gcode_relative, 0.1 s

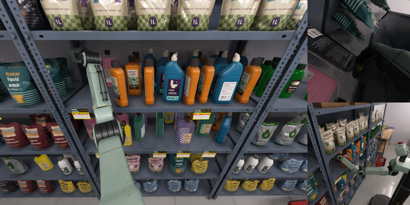R 916 408 1375, 100 3 3, -3 100 0, 26, tips 21 33 148, 32 78 150, 9 77 150, -13 50 68. Base. Head 0 31. Camera 121 1 1512, 85 0 -52, 0 -100 0

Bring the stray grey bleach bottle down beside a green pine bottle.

G91 G1 X-16.3 Y-2.8 Z-0.2 A0.0 B0.1 C0.5 S11.0
